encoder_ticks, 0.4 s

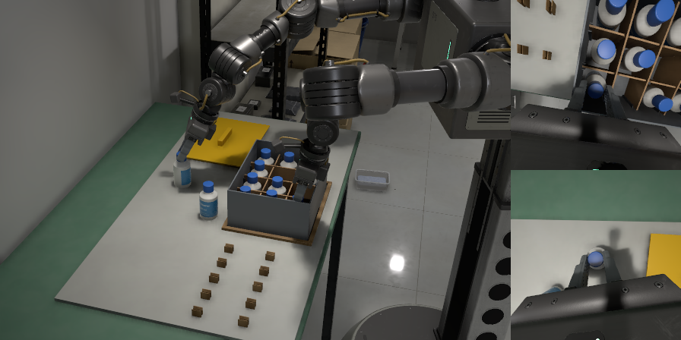R joints 88 -3 -122 47 -50 -3 -31, 744 -79 947, 46 -2 -89, -4 -100 0, 26. L joints 95 20 -117 120 -63 -21 -10, 455 136 948, 20 -6 -98, -30 -96 0, 33. Torso joints 827. Base. Camera 620 1438 1824, -4 -85 -52, -100 3 2
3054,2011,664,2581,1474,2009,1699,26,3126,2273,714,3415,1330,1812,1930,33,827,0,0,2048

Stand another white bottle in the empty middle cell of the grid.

3100,2031,689,2640,1437,2003,1719,17,3165,2280,733,3439,1311,1848,1951,33,827,0,0,2048
